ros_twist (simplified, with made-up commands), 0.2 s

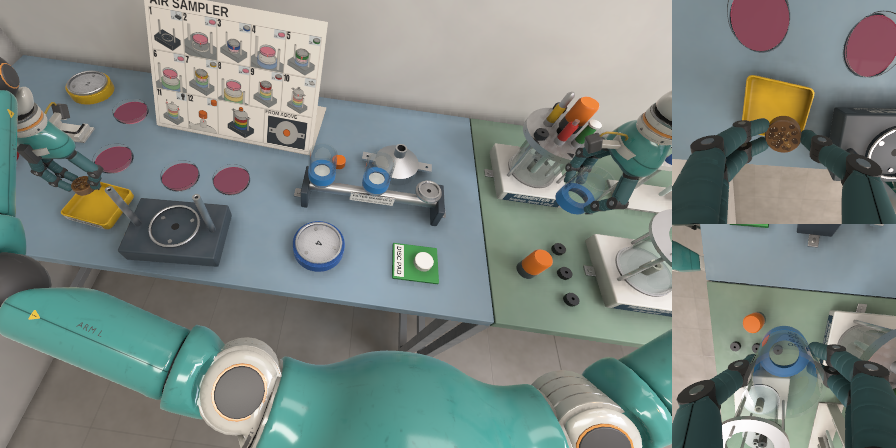R 480 -314 202, 1 -1 -100, 99 11 0, 50, tips 0 -34 145, 12 34 146, -12 32 146. L 439 642 99, 0 0 -100, 0 -100 0, 32, tips 0 26 145, 12 -24 146, -12 -24 146. Base. Camera 73 134 658, 52 -1 -86, 10 -99 7

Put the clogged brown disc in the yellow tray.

right_twist: {linear: {x: 0.000, y: 0.000, z: 0.000}, angular: {x: 0.00, y: 0.00, z: 0.00}}
right_gripper: {position: 0.036}
right_thumb: {thumb_x: 0.000, thumb_y: 0.000, thumb_z: 0.000}
right_index: {index_x: 0.000, index_y: 0.000, index_z: 0.000}
right_middle: {middle_x: 0.000, middle_y: 0.000, middle_z: 0.000}
left_twist: {linear: {x: 0.022, y: 0.035, z: -0.082}, angular: {x: 0.00, y: 0.00, z: 0.00}}
left_gripper: {position: 0.017}
left_thumb: {thumb_x: 0.000, thumb_y: 0.000, thumb_z: 0.000}
left_index: {index_x: 0.000, index_y: 0.000, index_z: 0.000}
left_middle: {middle_x: 0.000, middle_y: 0.000, middle_z: 0.000}
cmd_vel: {linear: {x: 0.000, y: 0.000}, angular: {z: 0.00}}
